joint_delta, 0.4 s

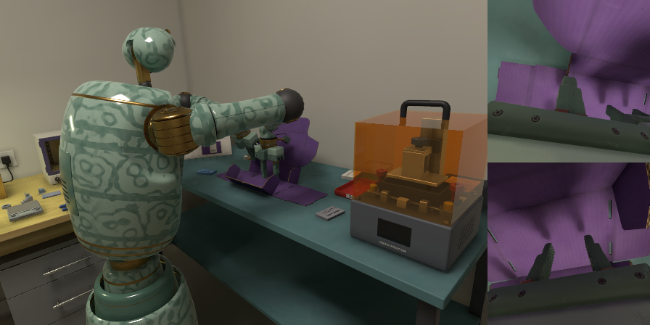R joints 112 15 -111 86 -107 85 -143, 545 -51 39, 0 -1 -100, 13 -99 1, 50. L joints 108 25 -100 105 95 -96 118, 572 84 86, 41 5 -91, 9 -100 -2, 0. Torso joints 193. Base. Camera -166 -934 435, 53 80 -28, 82 -57 -7

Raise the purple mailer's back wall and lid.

R550562535575500564826534 L485499498486486512487501 B500500500
